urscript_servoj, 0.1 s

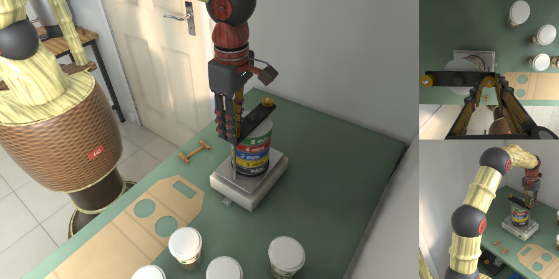R joints -11 24 24 74 0 58 -168, 680 132 255, -1 0 -100, -1 -100 0, 28. Torso joints 248. Base. Camera 943 -265 675, -47 56 -69, 81 59 -7
servoj([-0.1980, 0.4215, 0.4223, 1.2864, 0.0025, 1.0134, -2.9344])
rq_move(200)
set_torso([0.248])
set_base([0.000, 0.000, 0.0000])

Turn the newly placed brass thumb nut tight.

servoj([-0.2008, 0.4244, 0.4207, 1.2836, -0.0020, 1.0174, -2.8281])
rq_move(221)
set_base([0.000, 0.000, 0.0001])
